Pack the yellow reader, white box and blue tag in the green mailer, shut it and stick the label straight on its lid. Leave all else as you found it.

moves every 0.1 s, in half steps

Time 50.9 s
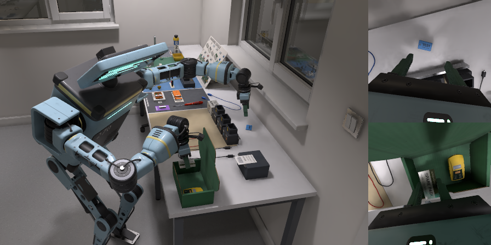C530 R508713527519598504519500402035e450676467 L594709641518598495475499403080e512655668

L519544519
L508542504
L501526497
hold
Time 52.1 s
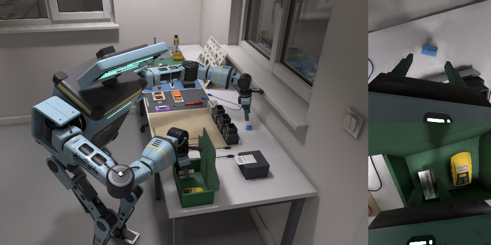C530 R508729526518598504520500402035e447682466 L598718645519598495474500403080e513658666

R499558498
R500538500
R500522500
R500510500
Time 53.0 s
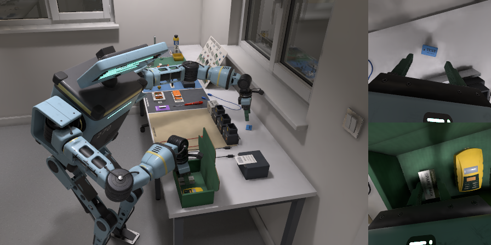C530 R508736525519598504520500402035e445687467 L598720645519598495474500403080e513659665

L511568496
L513564496
L510552497
L508538498
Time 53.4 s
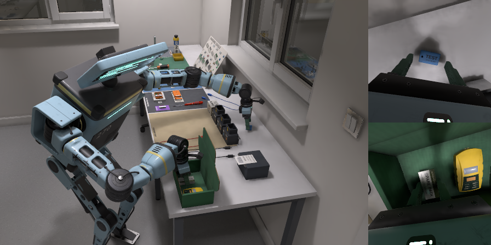C530 R508736525518598504520500402035e445687467 L601734644518598495474500403080e516665659

L504524499
L502512499
L500506500
hold
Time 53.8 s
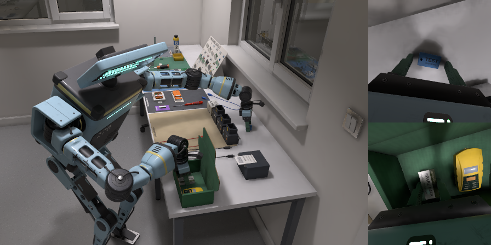C530 R508736525519598504520500402035e445687467 L601736644519598495474500403080e517667658

hold
L500506500500500500468
hold
hold
hold
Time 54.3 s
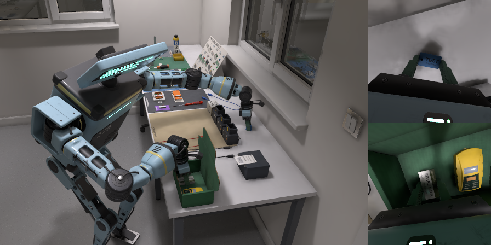C530 R508736525519598504520500402035e445687467 L601736644519598495474500403053e516666658

hold
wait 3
R500500500500500500511
hold
hold
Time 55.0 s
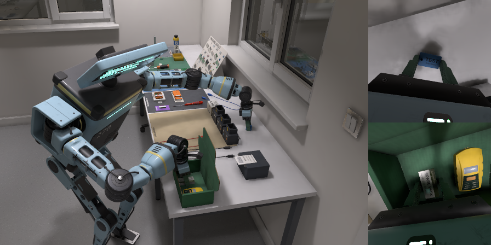C530 R507736525519598504520500402046e445687467 L601736644519598495474500403053e516666658

hold
R501488502 L500494500
R501468502 L500474500
R500440500 L498456492
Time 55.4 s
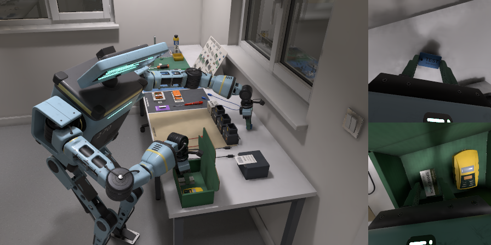C530 R508731526519598504520500402046e446685467 L601733644519598495474500403053e516665659

R499420498e515456493 L493450477e497470511
R499420498 L484448457
R498436494498502501500 L477442432
R492452480497504497500 L466436412501498502500
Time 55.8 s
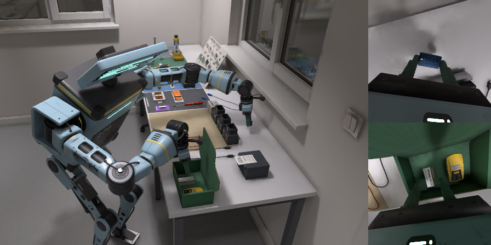C530 R507715525519598503519499402046e448677466 L597721632519598495474500403053e515659662

R482468455493506490500 L460432404499496503500
R470474430489510485500 L452436400
R462468411488512481500 L446440400e504472492
R455460403488512481500e431478425 L438450400e505474490
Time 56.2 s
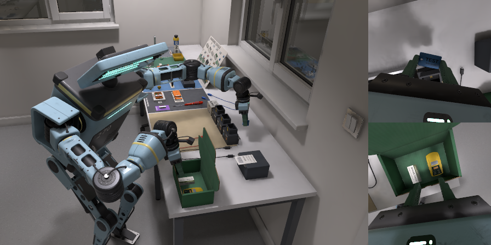C530 R500708508531595494511490401046e440674454 L587707611519598495476500403053e516654661

R449458403491512484500e423474428 L429462400500502500500e506482486
R446452406494512487500 L425476400500504500500e509488481
R441446410497512490500 L422486398e514492471
R440440414500514494500 L422490398501504502500e515490462
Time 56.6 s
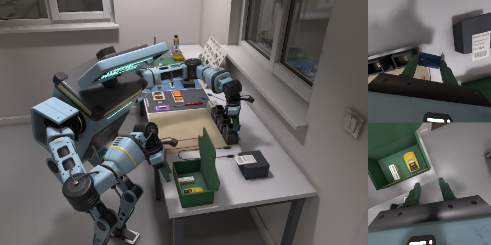C530 R488698488539591487501486401046e422668439 L570703589519598495474500403053e518651657

R441440418505520494500 L422496398501506502500e517492455
R443432424509526495500 L424496398e519492446
R443436430511530496500 L427504407e519498440
R446426433510532493500 L442496420500502500500
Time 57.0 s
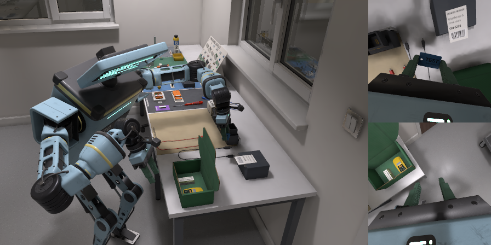C530 R477684474540590486483492402046e403661431 L556702570519598495472500404053e522649645

R447428437508534493500 L457500442
R448428441506534494500 L472500465
R454428445506532494500 L489500485
R460438454505524494500
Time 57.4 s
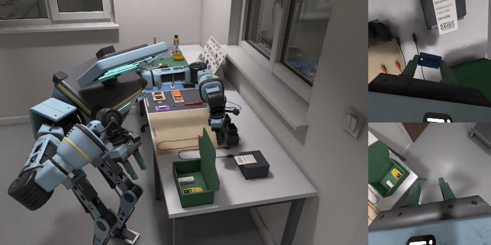C530 R466669461541589481459499409046e390655429 L550702561518598495471501404053e523649639

R470454465501516496500
R481472479499508498500
R493488490 L500500500
hold
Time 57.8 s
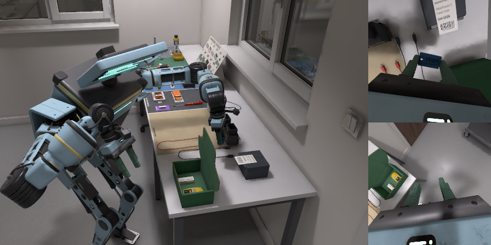C530 R461662456541588478453500412046e385653428 L550702561518598495471501404053e523649639

hold
hold
B500499502
B499495507
B497490514
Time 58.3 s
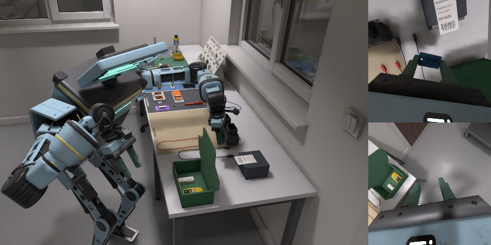C530 R462662456541588478453500411046e386653428 L549702562518598495472500404053e522649639

B496484521
B495479528
B494475534
B493471539
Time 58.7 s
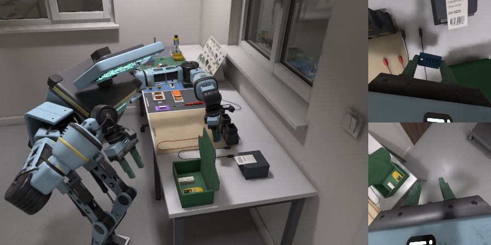C530 R465662455543588481459500409046e392653421 L545702566519598496478501402053e511649642

B493468544
B492466547
B492464549
B492463550
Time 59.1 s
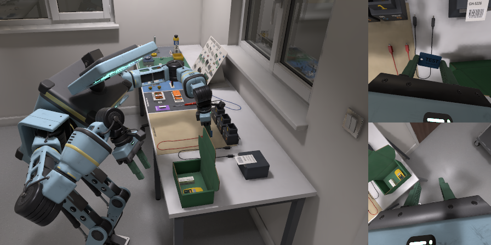C530 R472662454545588488474500403046e404653410 L534702577519598499494500400053e491649646

B492463550
B492464549
B493466547
B493468544
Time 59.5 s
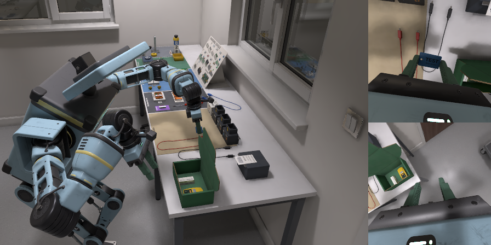C530 R479662454546588495489500401046e419653401 L523702585519598502508501400053e470649647

B493471539
B494475534
B495480528
B497485521
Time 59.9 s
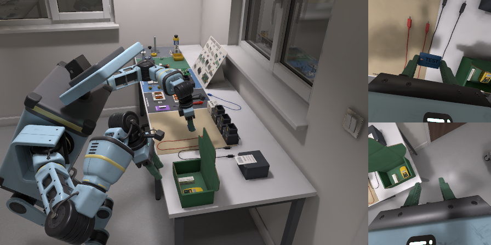C530 R484662455547588500499500400046e430653396 L514702589519598504519501402053e454649646

B498490514
B499495507
hold
R499500503
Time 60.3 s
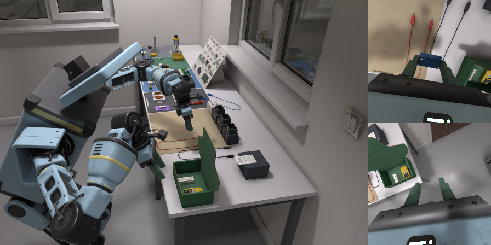C530 R486662455547588501502500400046e433653394 L511702590518598505522501402053e450649645

hold
hold
L499502477
L498506453
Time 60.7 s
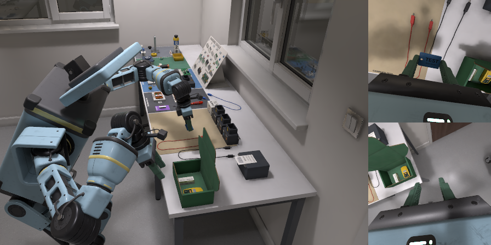C530 R486662455547588501502500400046e433653395 L512702590518598505522501402053e451649644

L496508428
L496510407500502500500
L494512393e545498428
L494512385500502500500e543496417
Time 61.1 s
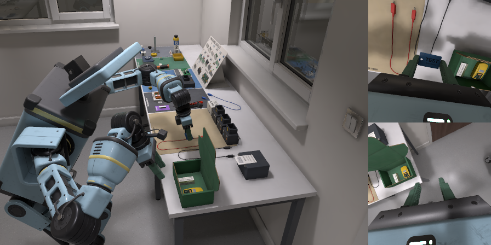C530 R486662455547588501502500400046e433653395 L511704570518598505521501402053e460650632

L493512383498502501500e540500412
L493512383498502501500
L494514385
L495510389
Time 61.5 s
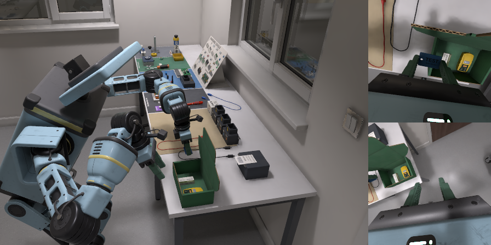C530 R486662455547588501502500400046e433652394 L510707544518598504520501402053e468651612

L494510401
L497510421499500498500e508502432
L498516454
L500522479
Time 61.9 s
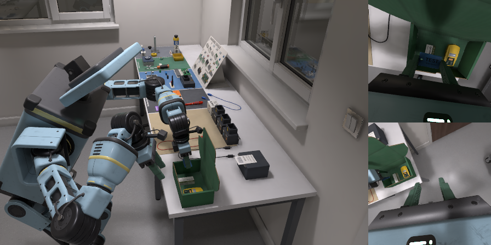C530 R486662455546589501502500400046e433653395 L509710527518598504520501402053e470652596

L502516493
hold
hold
hold
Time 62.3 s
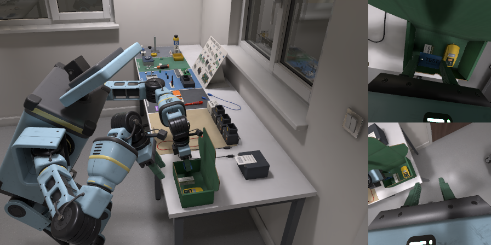C530 R486662455547588501502500400046e433653395 L509712526519598504520500402053e470653595

L497520503
L497544503
L499562503500498500500
L500566500
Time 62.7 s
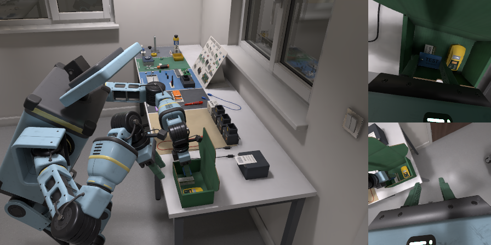C530 R486662455547588501502500400046e433653395 L509722527518598504521501402053e470658595

L498562501e497528499
L497552499e498522494
L499534498
L500522500
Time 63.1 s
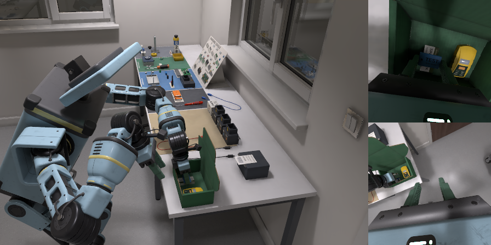C530 R486662455547588501502500400046e433653394 L508732527519598504521500402053e470664594

hold
L500502500
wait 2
L500500500500500500511
hold
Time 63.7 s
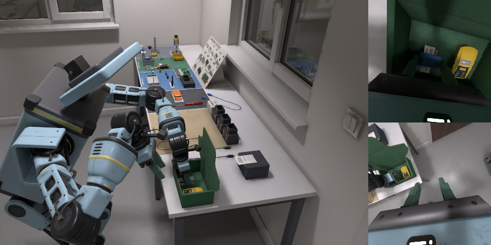C530 R486662455547588501502500400046e433653394 L508732527519598504521500402054e470664594

hold
hold
R508502506500494500484 L500488500
R523508514498480501500 L500468500
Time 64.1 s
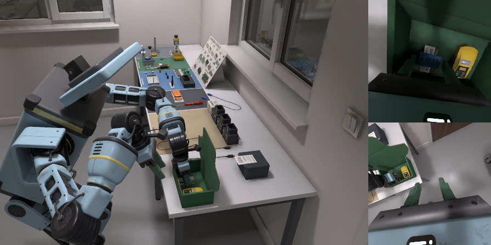C530 R486662456547588502503500400045e433653395 L508732527519598504520500402064e470664594

R541514523495464504500 L500444500
R554518533493450504500 L500426500
R564522539493440504500 L501422504500504500466e501454510
R569526541493434504500 L502434508500512500500e499458517
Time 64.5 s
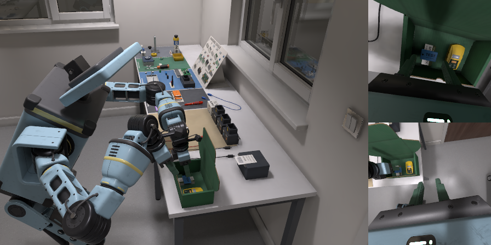C530 R497666462541590514538497407030e440656399 L508717527519598504519500402062e470656596

R572526543491430505500 L504442513499526498500e499466523
R572526543491430505500 L507444521501544497500e496470535
R572526543491430505500 L509440529501558496500e493470546
R569526541493430504500 L508438533501564496500e491472551
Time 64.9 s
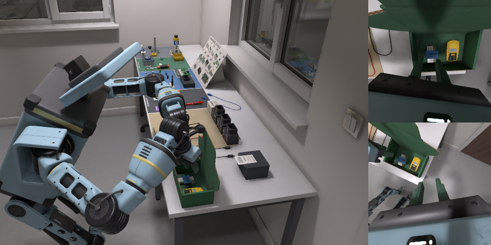C530 R513671471526593526579495439030e451658410 L510704531521598498489500401030e469649604

R569526541493430504500 L507436537501566497500e489476552
R569524541493430504500 L512432538501566497500e488474543
R564522539493434504500 L516438539501562497500e487476540
R559520534493438504500 L521442540499560498500
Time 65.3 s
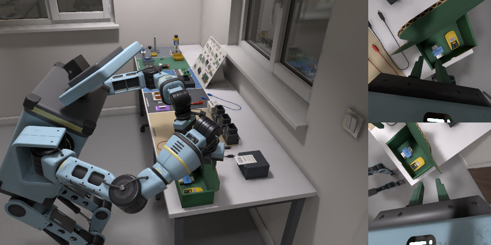C530 R528677480506595530599498487030e464656428 L512689539520597488444502417030e466643614

R549522529495446504500 L523456541498562501500
R536520522496458501500 L532460542496566499500
R522524516496474499500 L536472543496566499500
R509532514 L538480541496562499500
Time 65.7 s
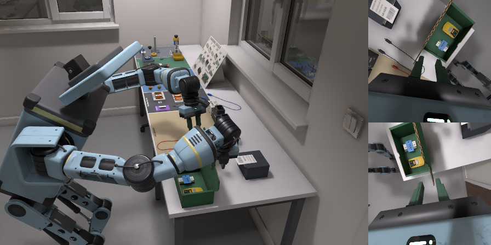C530 R536682485494596527598500519030e470652444 L518681549512597478412500452030e465644619

R501532510 L533490532496552499500
R499520504500500500500 L522504518497536499500
L514516506499522498500
R500498500 L508528498499510498500
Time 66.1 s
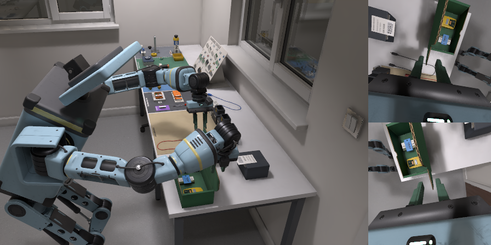C530 R536686487494596527598500520030e470655445 L523681553506596473402499478030e465646618

L505530494
L501520496
hold
hold
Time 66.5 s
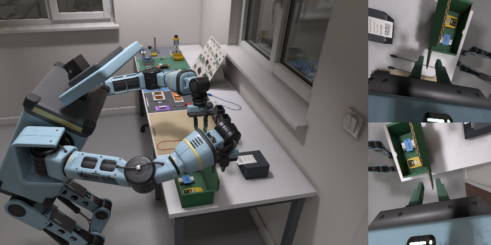C530 R536686487494596527598500520030e470655445 L524686552505596473402500481030e466649618

R500522506 L500520494e503502497
R502542512500500500494 L500540487500500500494
R502544512 L502542487
R501528510 L503528491500498500494
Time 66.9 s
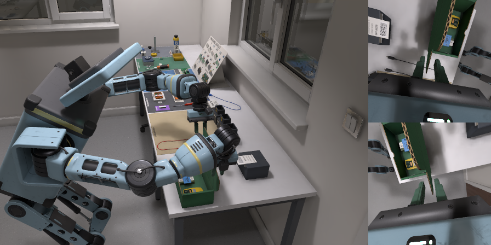C530 R536693488494596527598500520024e470659445 L524692551505596473402500481024e466651618

R497516505500504500494 L498516494500494500494
R496506501500512500500 L497506497500488500500
R496500499500526500494 L496500499500474500494
R493500498500540500500e489508466 L493500498500460500500
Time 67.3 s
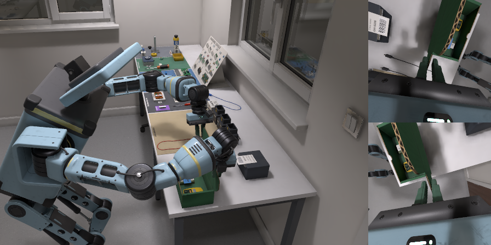C530 R536695489497596527600500510012e469661443 L524694550508596474405500470012e466652618

R487498500500558500496 L488500495500442500496
R484500501500574500500 L487500492500426500500e495482510
R485500505503582501497 L488500487500418500497
R486498509503584501500 L489500485500416500500
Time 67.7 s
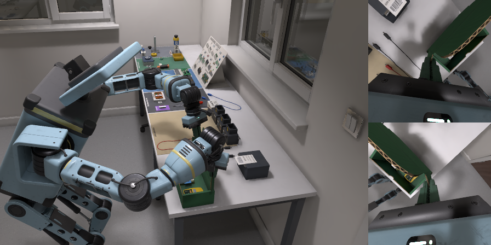C530 R533695489509596526594500467003e466664434 L522694548519596480426500433004e465649620

R486502509501580497500 L488502487499420498500
R482502510504576492500 L488502487500424494500
R480502508507572489497 L485504486498428488497e506482477
R479504507510566486500 L483506484498434482500
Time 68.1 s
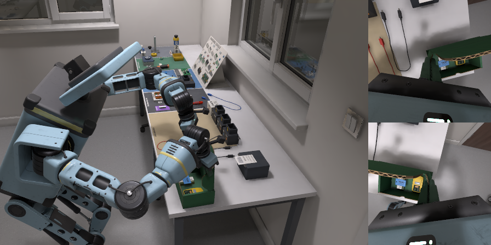C530 R529695492529594516555497417002e463667429 L519694545533594496482502402002e466646616

R476508505512558479500e483518472 L480508483497442476500
R473510502515550474504 L477512486497452470504
R470516499518540465500 L471518488498462461500
R467522496520530456500 L465524488500470452500
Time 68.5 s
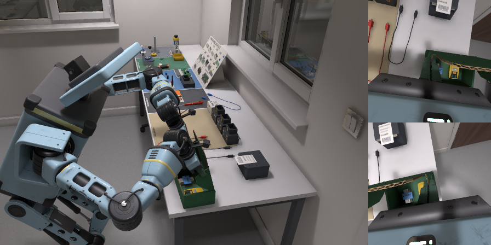C530 R523698493553584511520500402002e458673422 L514696542553584511519501402002e468645611

R464530492519520448500 L464534490502480445500
R464536490518512444500e438552448 L462540493504488440500e509526455
R470538492516506445500e438548456 L467542496508494443500e509530447
R477538493512504450500 L474542498507496450500e508538445
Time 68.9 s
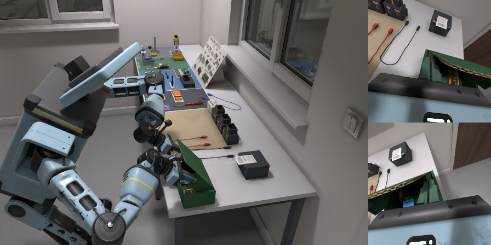C530 R515705492583554514513507401002e445685411 L506703539582554519527494404002e470650601

R483538493510502453500 L480542498508498451500e506544444
R487538492509502455500 L483542499509498453500e502550445
R489532493508500464500 L487534500506498465500e499542456
R496520495503500482500 L492518502503500482500e499522475
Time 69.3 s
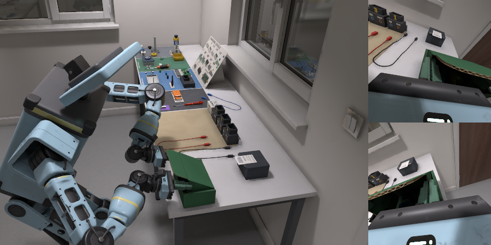C530 R511712491596522517515509402002e434696409 L502711538595523522524491403002e470659589

R501506497
L501502504
L501502504500498500500
hold
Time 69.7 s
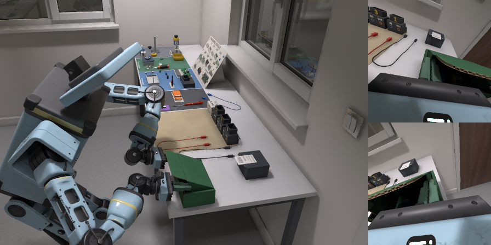C530 R511712491596521517516509402002e434697409 L502711539595521522524491403002e470660589

hold
L501504504500500500512
hold
hold
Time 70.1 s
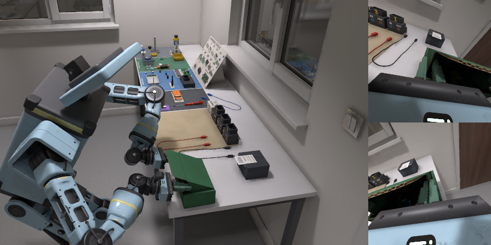C530 R511712491596521517515509402002e434697408 L502712539595521522524491403014e470660589

L502500499
R502502499 L486496496499498503500e500486485
L453490491499500504500e496434440
L442484503497498518500e494412454
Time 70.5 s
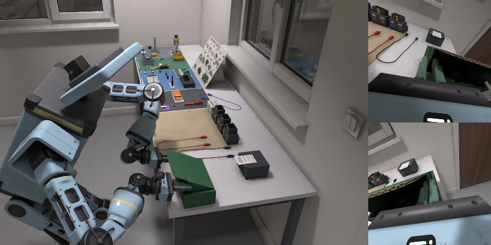C530 R511713491596521517515509402002e434697409 L496711538595524521524491403014e470654583

L461482531493494544500e498422540
L483484553487494567500e498436616
Re502500499 L490484562485496574500e485446647
L503480556479504567536e470458660
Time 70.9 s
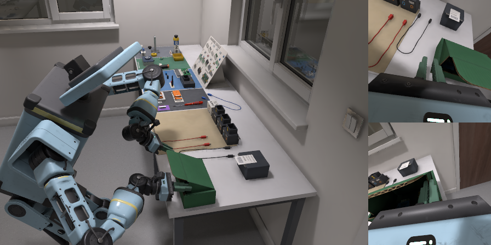C530 R511713491596522517515509402002e434696409 L492707549573566520531495405014e468640601

L528476550470518558500
L553474542464530545540
L572482524464538532540e444508618
L585488503467544523540e463510568
